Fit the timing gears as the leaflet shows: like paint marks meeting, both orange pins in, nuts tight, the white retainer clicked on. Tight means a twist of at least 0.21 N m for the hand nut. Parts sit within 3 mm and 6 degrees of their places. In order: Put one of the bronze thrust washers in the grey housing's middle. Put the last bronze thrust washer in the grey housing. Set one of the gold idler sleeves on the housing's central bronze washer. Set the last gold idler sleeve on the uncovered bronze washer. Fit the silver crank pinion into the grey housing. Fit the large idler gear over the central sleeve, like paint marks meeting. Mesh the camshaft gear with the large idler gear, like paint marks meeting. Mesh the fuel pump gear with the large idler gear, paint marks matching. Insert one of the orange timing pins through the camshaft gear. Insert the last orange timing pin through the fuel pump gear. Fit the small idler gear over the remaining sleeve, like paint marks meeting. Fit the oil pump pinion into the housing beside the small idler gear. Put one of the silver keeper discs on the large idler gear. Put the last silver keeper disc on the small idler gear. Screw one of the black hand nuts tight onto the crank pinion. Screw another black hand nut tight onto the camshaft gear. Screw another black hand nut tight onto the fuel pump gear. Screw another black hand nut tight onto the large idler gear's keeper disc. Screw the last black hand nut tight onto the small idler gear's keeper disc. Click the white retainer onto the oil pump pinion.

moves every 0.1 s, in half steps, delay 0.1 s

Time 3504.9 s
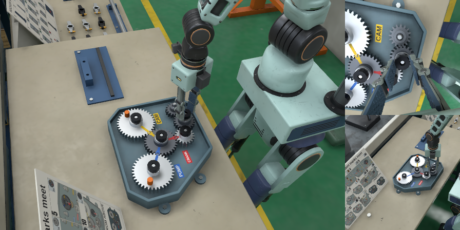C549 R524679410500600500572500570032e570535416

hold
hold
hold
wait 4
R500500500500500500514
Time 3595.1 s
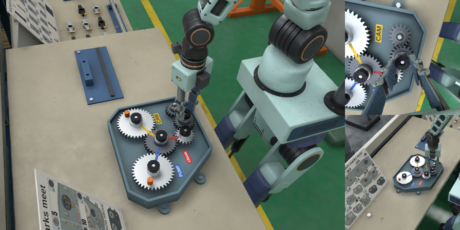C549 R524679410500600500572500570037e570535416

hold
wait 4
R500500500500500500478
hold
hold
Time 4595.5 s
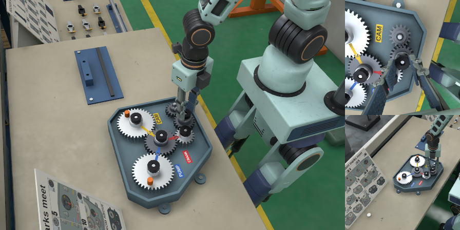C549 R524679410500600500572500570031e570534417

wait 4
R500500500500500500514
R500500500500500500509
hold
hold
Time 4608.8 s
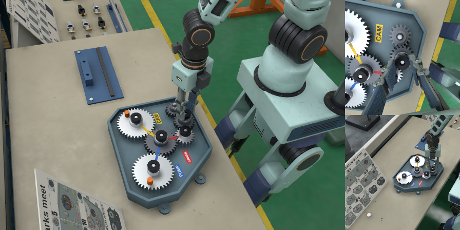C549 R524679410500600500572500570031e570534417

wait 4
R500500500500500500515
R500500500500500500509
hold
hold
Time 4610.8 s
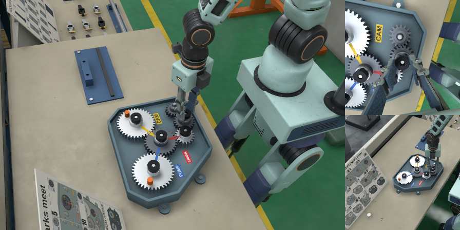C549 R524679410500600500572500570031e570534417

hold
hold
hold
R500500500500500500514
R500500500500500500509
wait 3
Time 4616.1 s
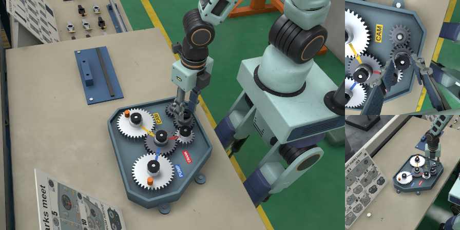C549 R524679410500600500572500570040e570534417

hold
hold
hold
hold
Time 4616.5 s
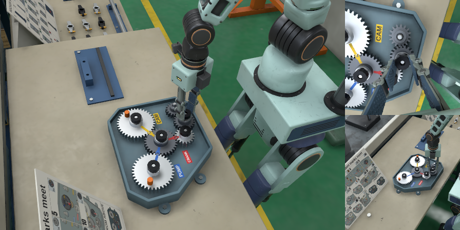C549 R524679410500600500572500570032e570534417

hold
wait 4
R500500500500500500515
R500500500500500500509
hold
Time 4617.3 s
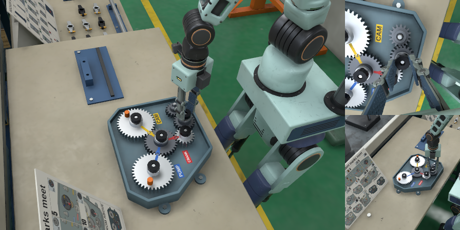C549 R524679410500600500572500570032e570534417

hold
hold
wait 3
R500500500500500500478
hold
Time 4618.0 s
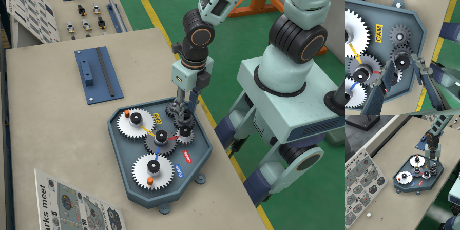C549 R524679410500600500572500570040e570534417

hold
hold
hold
hold
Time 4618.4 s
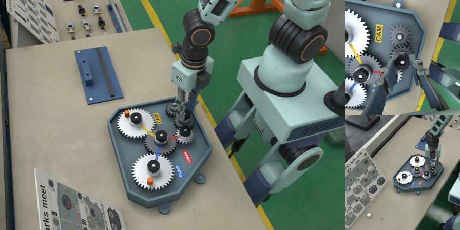C549 R524679410500600500572500570032e570534417

hold
hold
hold
hold
hold
R500500500500500500514
R500500500500500500509
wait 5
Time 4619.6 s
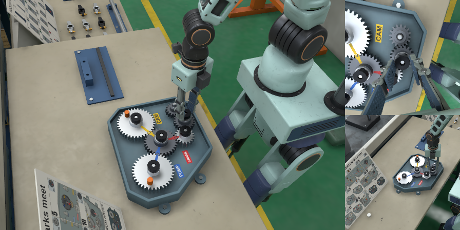C549 R524679410500600500572500570039e570534417

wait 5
R500500500500500500478
hold
hold
hold
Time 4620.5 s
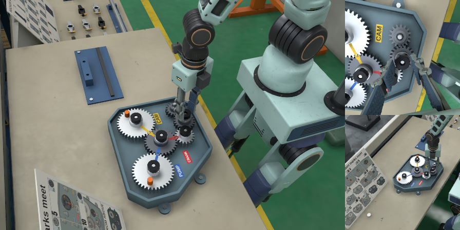C549 R524679410500600500572500570033e570534417

hold
hold
hold
hold
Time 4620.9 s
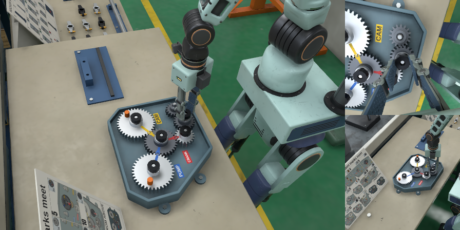C549 R524679410500600500572500570031e570534417

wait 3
R500500500500500500515
R500500500500500500509
hold
hold
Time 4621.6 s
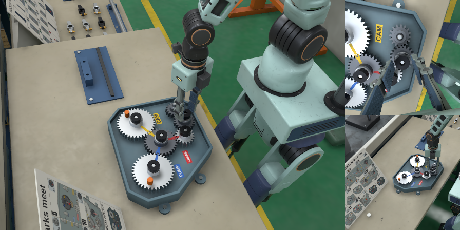C549 R524679410500600500572500570040e570534417

hold
hold
hold
hold
R500500500500500500478
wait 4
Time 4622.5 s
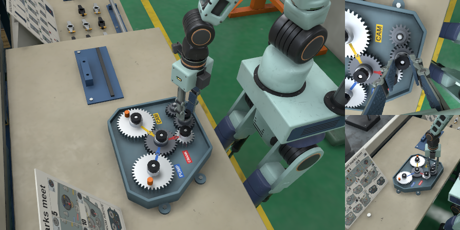C549 R524679410500600500572500570032e570534417

hold
hold
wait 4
R500500500500500500515
R500500500500500500509
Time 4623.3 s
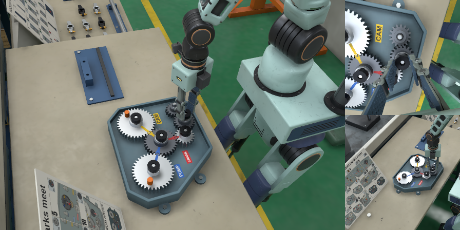C549 R524679410500600500572500570031e570534417

hold
hold
hold
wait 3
R500500500500500500478
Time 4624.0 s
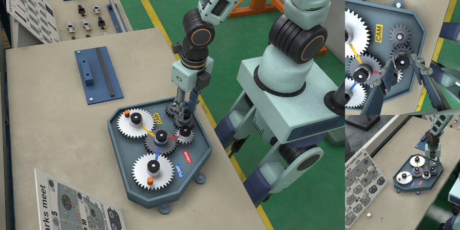C549 R524679410500600500572500570041e570534417

hold
hold
hold
hold
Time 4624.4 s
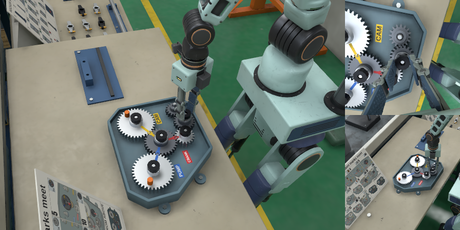C549 R524679410500600500572500570032e570534417

hold
hold
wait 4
R500500500500500500515
R500500500500500500509
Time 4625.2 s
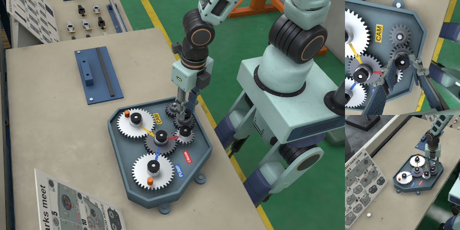C549 R524679410500600500572500570031e570534417

hold
hold
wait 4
R500500500500500500478
hold
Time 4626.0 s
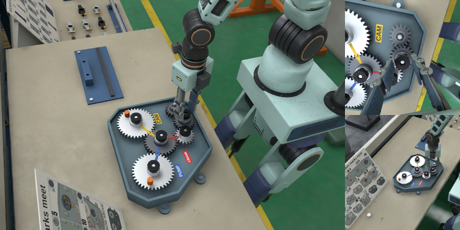C549 R524679410500600500572500570041e570534417

hold
hold
hold
hold
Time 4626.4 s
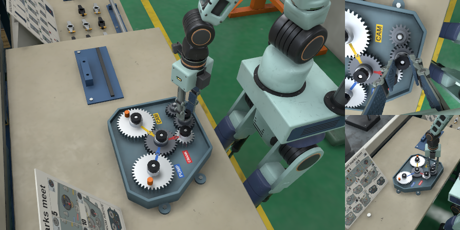C549 R524679410500600500572500570032e570534417

hold
hold
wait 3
R500500500500500500514
R500500500500500500509
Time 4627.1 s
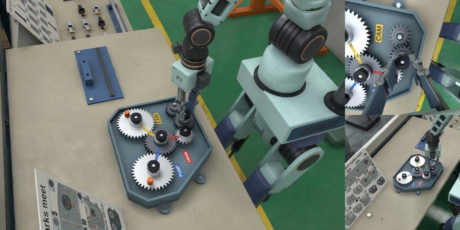C549 R524679410500600500572500570031e570534417

hold
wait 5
R500500500500500500478
hold
hold
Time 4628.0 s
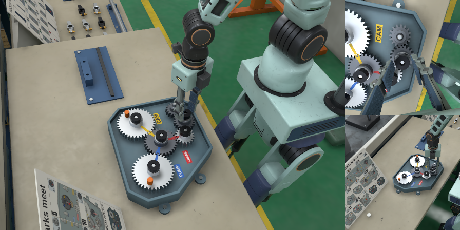C549 R524679410500600500572500570040e570534417

hold
hold
hold
hold
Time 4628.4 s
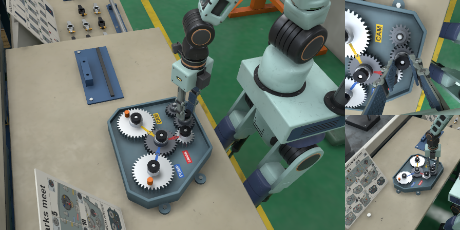C549 R524679410500600500572500570032e570534417

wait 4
R500500500500500500514
R500500500500500500509
hold
hold
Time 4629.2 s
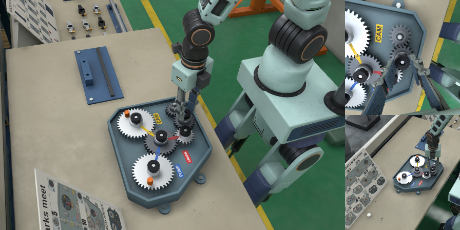C549 R524679410500600500572500570038e570534417

hold
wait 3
R500500500500500500478
hold
hold
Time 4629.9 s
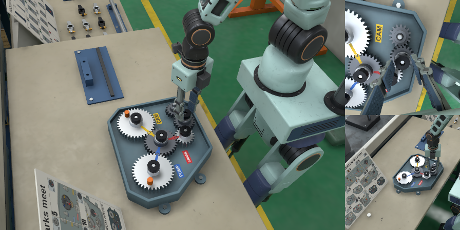C549 R524679410500600500572500570037e570534417

hold
hold
hold
hold
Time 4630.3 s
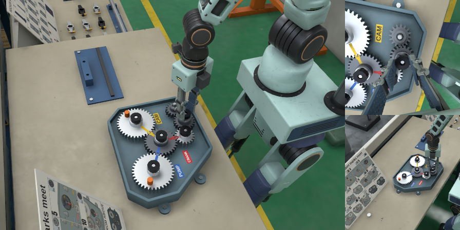C549 R524679410500600500572500570031e570534417

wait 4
R500500500500500500514
R500500500500500500509
hold
hold
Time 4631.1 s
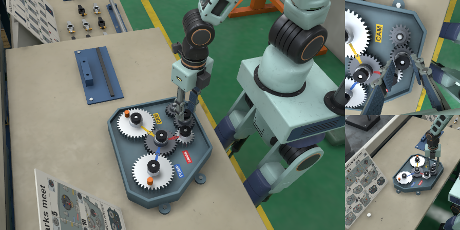C549 R524679410500600500572500570043e570534417

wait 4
R500500500500500500478
hold
hold
hold
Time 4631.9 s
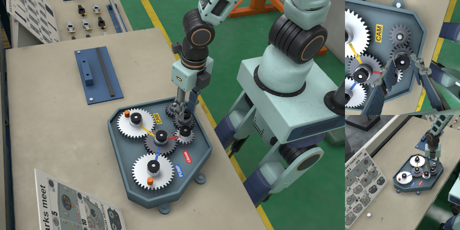C549 R524679410500600500572500570033e570534417

hold
hold
hold
hold
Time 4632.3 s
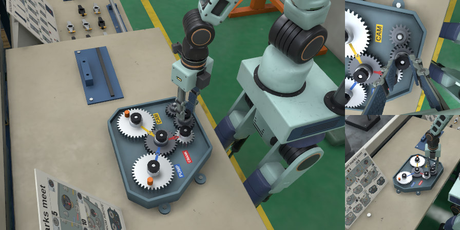C549 R524679410500600500572500570031e570534417

hold
hold
hold
R500500500500500500514
R500500500500500500509
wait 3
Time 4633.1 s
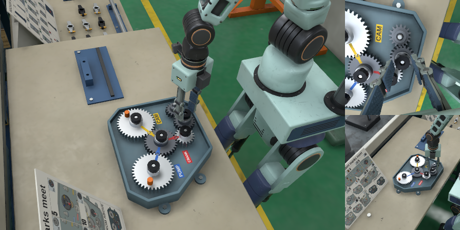C549 R524679410500600500572500570041e570534417

hold
hold
hold
R500500500500500500478
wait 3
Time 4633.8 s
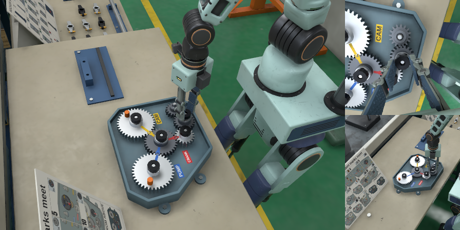C549 R524679410500600500572500570032e570534417

hold
hold
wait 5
R500500500500500500515
R500500500500500500509
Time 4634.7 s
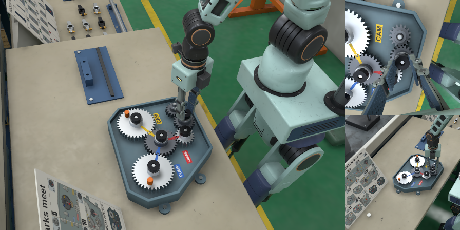C549 R524679410500600500572500570031e570534417

hold
hold
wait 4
R500500500500500500478
hold
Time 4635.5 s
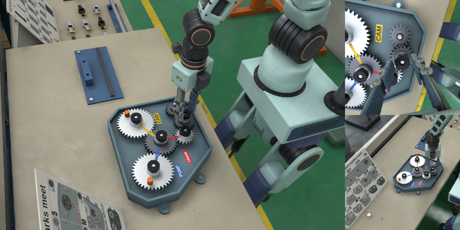C549 R524679410500600500572500570040e570534417

hold
hold
hold
hold
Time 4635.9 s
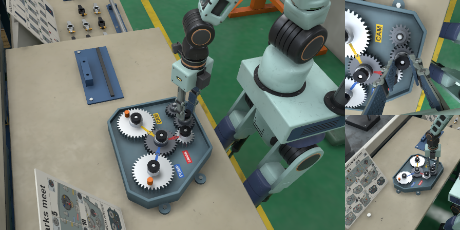C549 R524679410500600500572500570032e570534417

hold
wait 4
R500500500500500500514
R500500500500500500509
hold
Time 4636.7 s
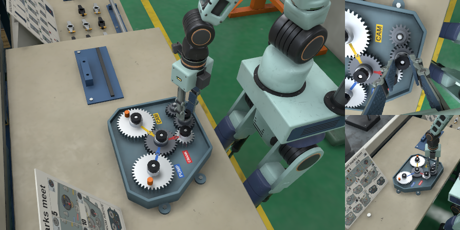C549 R524679410500600500572500570036e570534417

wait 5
R500500500500500500478
hold
hold
hold
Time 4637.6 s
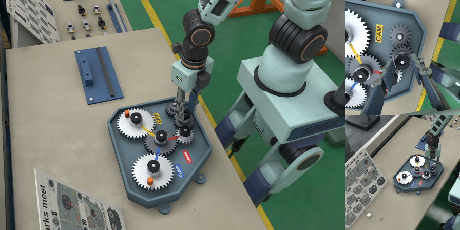C549 R524679410500600500572500570034e570534417

hold
hold
hold
hold
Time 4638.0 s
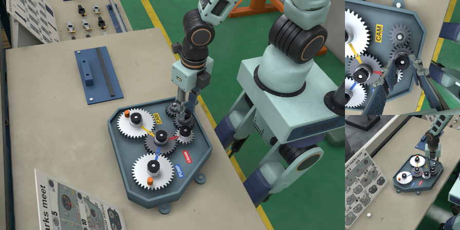C549 R524679410500600500572500570031e570534417

hold
hold
hold
R500500500500500500515
R500500500500500500509
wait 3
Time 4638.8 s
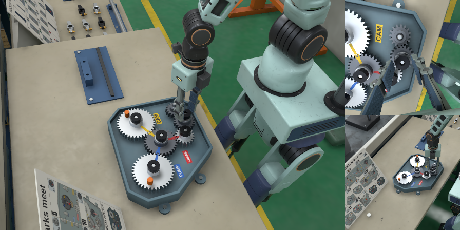C549 R524679410500600500572500570040e570534417

hold
hold
hold
R500500500500500500478
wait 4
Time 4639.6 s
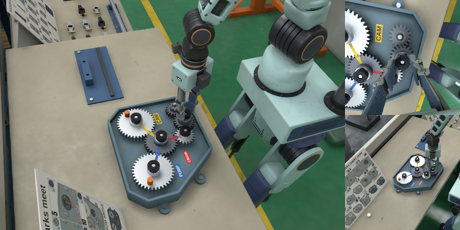C549 R524679410500600500572500570032e570534417

hold
hold
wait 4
R500500500500500500515
R500500500500500500509
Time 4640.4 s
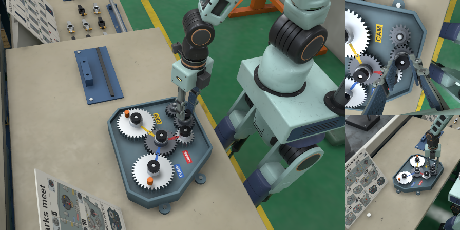C549 R524679410500600500572500570031e570534417

hold
hold
hold
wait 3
R500500500500500500478
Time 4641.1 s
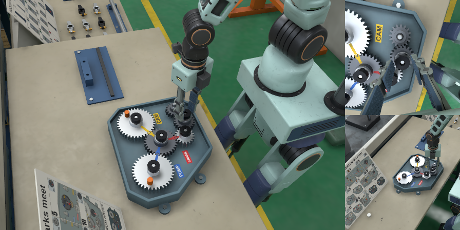C549 R524679410500600500572500570041e570534417

hold
hold
hold
hold
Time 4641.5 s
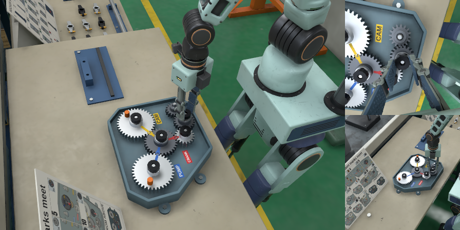C549 R524679410500600500572500570032e570534417

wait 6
R500500500500500500515
R500500500500500500509
hold
hold
hold
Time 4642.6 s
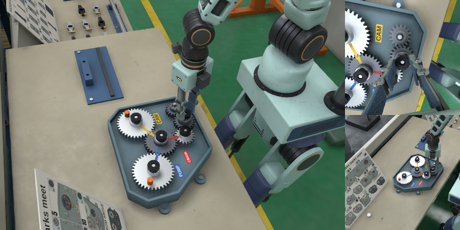C549 R524679410500600500572500570031e570534417

hold
hold
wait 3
R500500500500500500478
hold
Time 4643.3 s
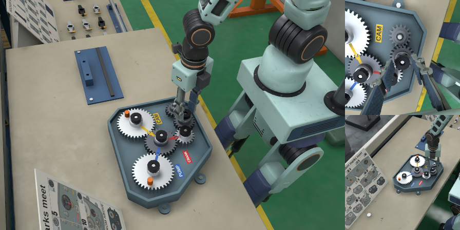C549 R524679410500600500572500570041e570534417

hold
hold
hold
hold
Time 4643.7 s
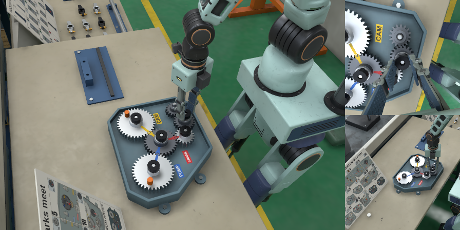C549 R524679410500600500572500570032e570534417

hold
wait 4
R500500500500500500514
R500500500500500500509
hold
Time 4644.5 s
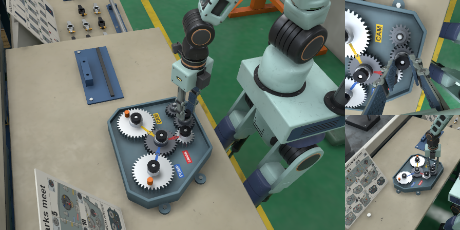C549 R524679410500600500572500570034e570534417

hold
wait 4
R500500500500500500478
hold
hold
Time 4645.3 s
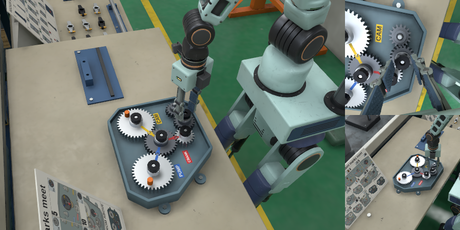C549 R524679410500600500572500570039e570534417

hold
hold
hold
hold
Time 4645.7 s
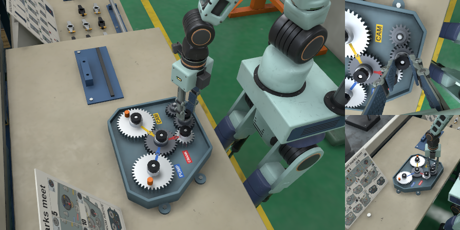C549 R524679410500600500572500570031e570534417

hold
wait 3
R500500500500500500514
R500500500500500500509
hold
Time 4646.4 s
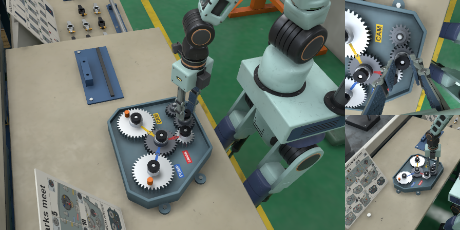C549 R524679410500600500572500570038e570534417

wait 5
R500500500500500500478
hold
hold
hold
